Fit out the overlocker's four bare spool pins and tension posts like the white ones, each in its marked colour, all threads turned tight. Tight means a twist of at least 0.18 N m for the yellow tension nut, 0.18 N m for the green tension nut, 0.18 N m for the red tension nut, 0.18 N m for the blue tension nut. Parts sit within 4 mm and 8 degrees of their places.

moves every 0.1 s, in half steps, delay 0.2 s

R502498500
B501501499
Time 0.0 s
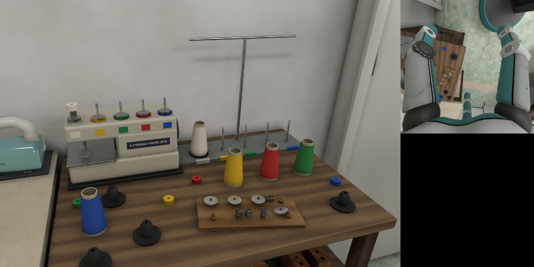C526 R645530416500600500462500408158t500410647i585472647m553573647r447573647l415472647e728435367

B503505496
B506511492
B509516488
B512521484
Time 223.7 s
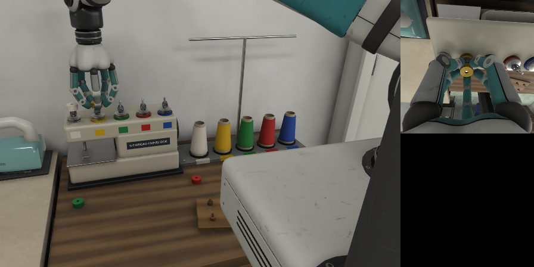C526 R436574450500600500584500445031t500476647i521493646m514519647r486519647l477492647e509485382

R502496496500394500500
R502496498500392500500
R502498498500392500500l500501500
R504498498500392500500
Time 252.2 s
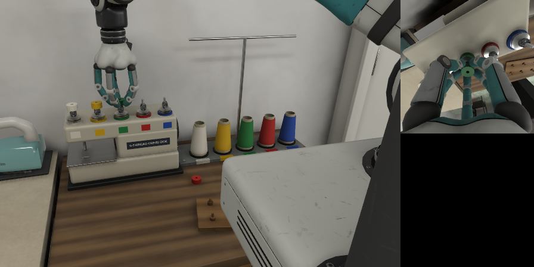C526 R450574454500600500548500412023t500481647i520494648m512517648r489516647l482494648e516478383

R504498498500582500500t500506496i487504494m492490494r506491494l511504494
R504496498500604502500
R502496498500608500500t500507496i487505493m491490494r506490494l513503493
R502496498500608500500t500508496i486505493r507489494l514503493
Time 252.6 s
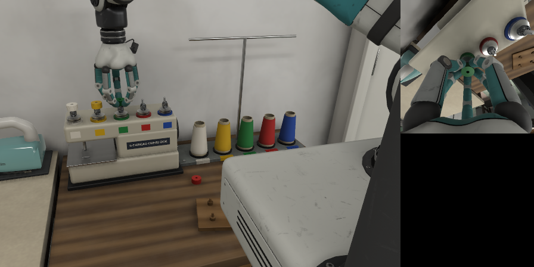C526 R450574454500600500520500402021t500482646i519494647m512515647r490515647l483495647e515478383

R502496498502608500500
R502496498502610500500m491490493r507490494
R502496498500610500500
R502496498500608500500
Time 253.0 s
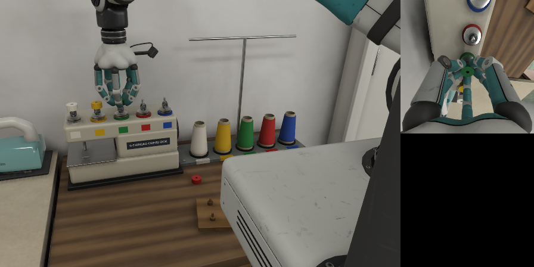C526 R450574454500600500445500417020t500482646i519494647m512515647r490514647l483495647e516477383

R502496498500608500500
R502496496500608500500
R502496496500610502500
R502496498500610502500
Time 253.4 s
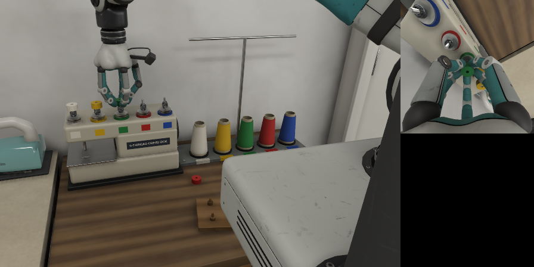C526 R450574454500600500402500481020t500482646i518494647m511515647r489514647l483494647e516477383

R502496498500608500500
R500496496500608500500
R500496496500608500500
R500496498500610500500
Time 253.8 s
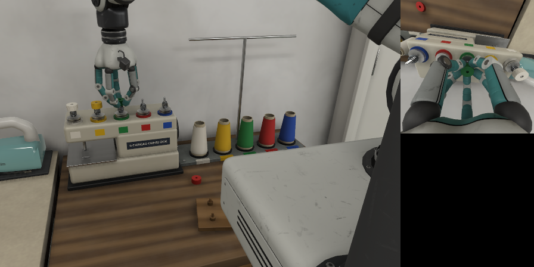C526 R450574454500600500418500557020t500482646i518494647m511515647r489514647l483494647e516477383

R500496498500610500500
R500496498502608502500
R500496498502608502500m492491494r509491493l515503492
R500496498500608502500
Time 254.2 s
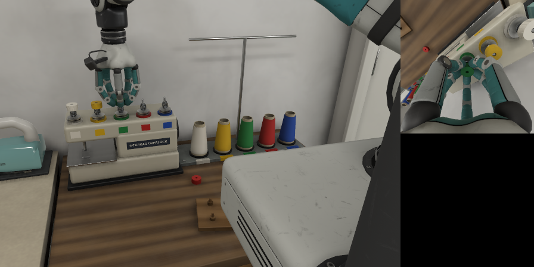C526 R450574454501600500484500599020t500482646i518494647m511515646r489514647l482494647e515478383

R500496498500610500500
R500496498500610500500
R500496498502608500500
R500496500502608502500
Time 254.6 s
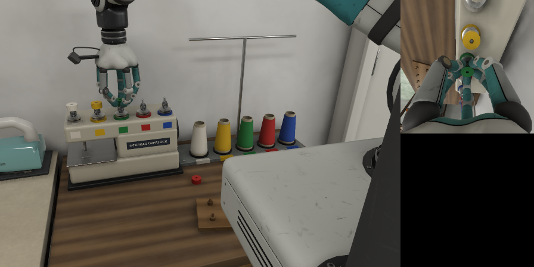C526 R450574454501600500559500580020t500482646i518494647m511515647r489514647l482494647e515478383

R500496500500608502500
R502496500500610502500
R502496500500610500500
R502496498502608500500
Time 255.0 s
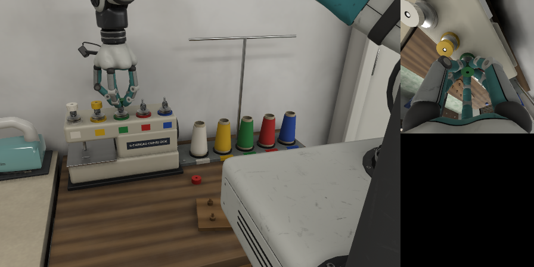C526 R450574454500600500599500514021t500482646i518495647m511516647r489515647l483495647e515478383

R502496498502586500500t500504498i493502497m496495497r504495497l508502496
R502496498500544500500t500501500i499500500m499500500r500500501l500500501
Rt500499500i501500500m500501500r499500500l499500500
R502498498500502500500r499500500
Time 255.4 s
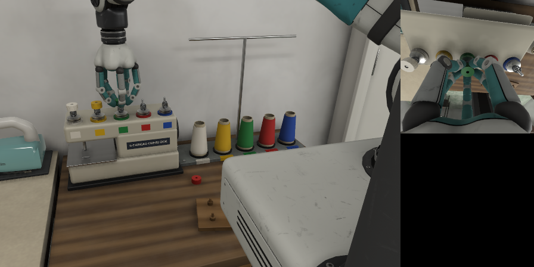C526 R450574454500600500583500444021t500482646i519494647m511516647r489515647l483495647e516477383

R502498498t500499499m500501499r499500499l499499499
Rt500499499i501500499r499501499
Rt500495500i505498499m502504499r497504499l495498499
R502498498500496500500t500494501i506498499m503505500r496506500l494498500
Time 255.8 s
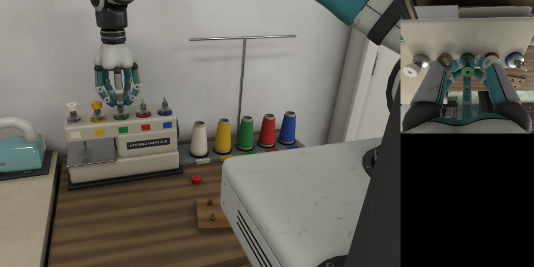C526 R450574454500600500579500439024t500481646i520494648m513517647r488516647l481495647e515478383

R502496498500464500500i504498500m503504500r497504500l495498500
R504496498500422500500m501501500
R504496498500398502500
R504498498500392502500
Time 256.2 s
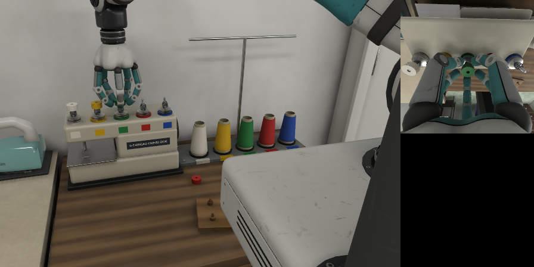C526 R449574454501600500585499447035t500475646i525492647m515521647r485520647l476492647e515478383

R502498498500392500500
R502498498500392500500
R502498498500390500500
R504498500500390500500
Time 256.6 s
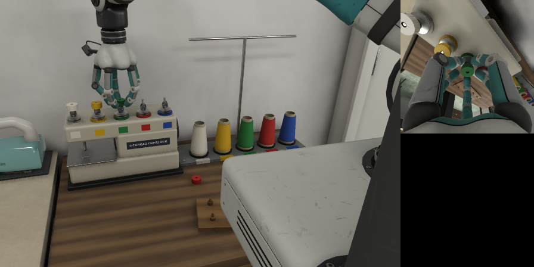C526 R450574454500600500598500521035t500475647i525492647m515521646r485521647l475492647e516477383

R502498498500392500500
R502498498500392500500
R502496498500392500500
R504496498500392500500
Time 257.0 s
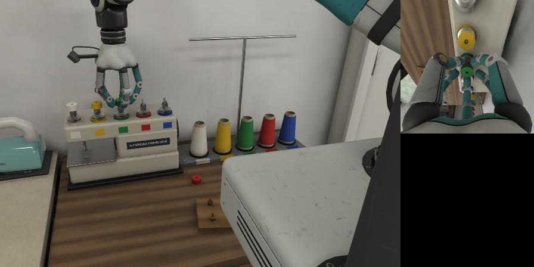C526 R450574454500600500553500585035t500475647i525492647m515521646r485521647l475492647e515478383

R504498498500392500500
R502498498500390500500
R502498498500390500500
R502498498500392500500
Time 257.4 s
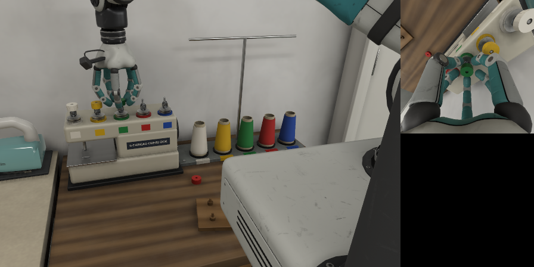C526 R450574454500600500477500597035t500475647i525492647m515521646r485521647l475492647e516477383

R502498498500392500500
R502498498500392500500
R504498498500392500500
R504496498500392500500
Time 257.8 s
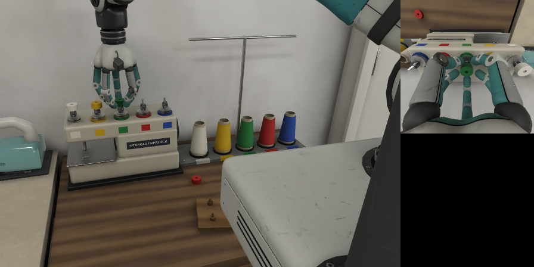C526 R449574454500600500414500551035t500475647i525492647m515521646r485521647l475492647e516477383

R502496498500390500500
R502498498500390500500
R502498498500392500500
R502496498500392500500
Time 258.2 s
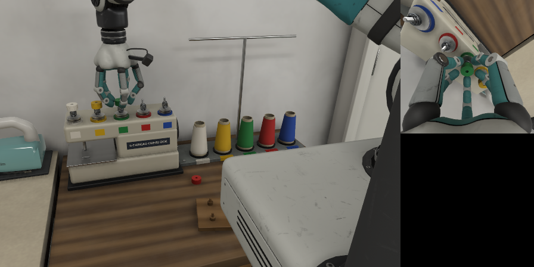C526 R450574454500600500403500474035t500475647i525492647m515521646r485521647l475492647e516477383

R502496498500392500500
R502498498500392500500
R502498498500392500500
R504498498500390500500
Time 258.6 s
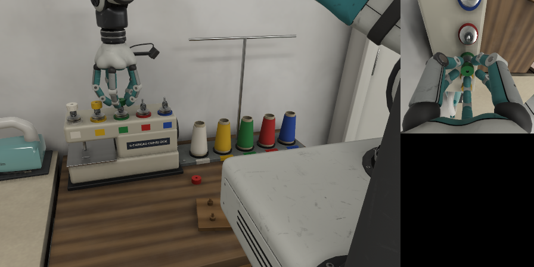C526 R450574454500600500451500413035t500475647i525492647m515521646r485521647l475492647e516478383

R504496498500390502500
R502496498500412502500t500503500i497501500m499498500r502498500l504501500
R502496498502452500500t500505500i495502500m497496500r503496500l505502500
R502498498t500505500i495502500l505502500
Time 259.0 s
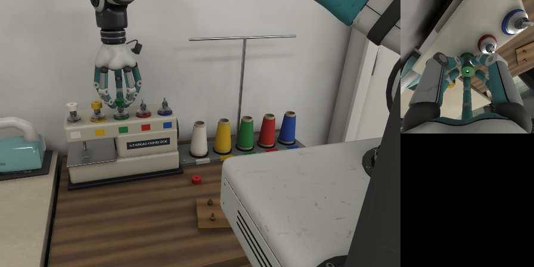C526 R450574454500600499528499404035t500475647i525492647m515521646r485521647l475492647e516478383

R502498498500498500500t500505500i494502500m497496500r503496500l506502500
Rt500505500i494502500m497496500r503496500l506502500
Rt500501500i497501500m497496500r503496500l506502500
Ri500500499m500500499r501500499l506502499
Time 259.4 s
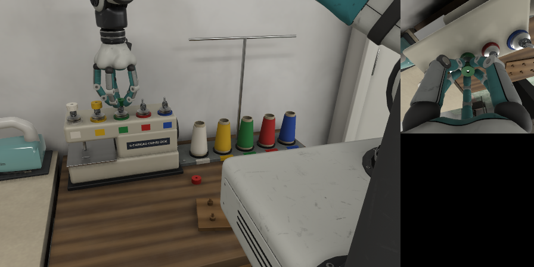C526 R449574454500600500548500412026t500480647i520493647m512517647r487517647l480494647e515477383

R502498498500520500500t500504498i494502497m498496497r503496497l505501497
R504500498500562500500t500508497i489504495m495492496r505493496l508503495
R504498498500596500500t500509496i488504494m493491495r505492495l509502494
R504498498500608500500
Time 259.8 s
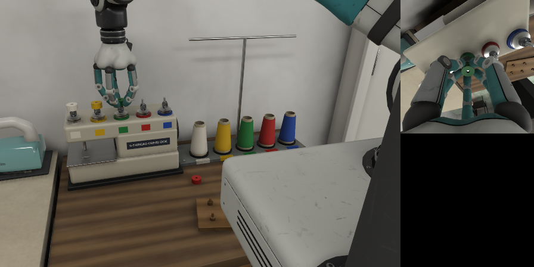C526 R449574454500600500538500408023t500481647i519493647m512516647r489516646l484495647e515478383

R502498498500608500500t500509495i488505493m493491494r507491494l512502493
R502496496500608500500t500510495i487506493m492490494r507490494l513503493
R502496496500608500500
R502496496502610500500
